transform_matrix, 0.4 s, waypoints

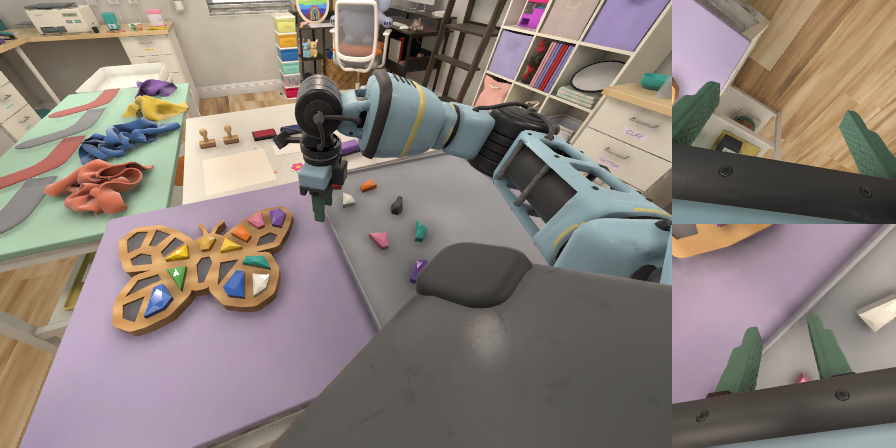R 504 -303 73, 1 0 -100, 52 -85 1, 42. L 414 336 286, 0 0 -100, 0 100 0, 110. Base. Head -43 46. Camera 198 -55 429, 51 -47 -72, -68 -73 0
right matrix: 0.854 0.520 0.008 0.504 0.520 -0.854 -0.004 -0.303 0.005 0.008 -1.000 0.073; gripper: 0.042
left matrix: -1.000 0.000 0.000 0.414 0.000 1.000 -0.001 0.336 0.000 -0.001 -1.000 0.286; gripper: 0.110
base: 0.000 0.000 0.000
head: -0.749 0.800

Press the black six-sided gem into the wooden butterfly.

right matrix: 0.471 0.882 0.006 0.472 0.882 -0.471 -0.004 -0.382 -0.001 0.007 -1.000 0.073
left matrix: -1.000 0.000 0.000 0.414 0.000 1.000 0.001 0.336 0.000 0.001 -1.000 0.286
head: -0.747 0.800
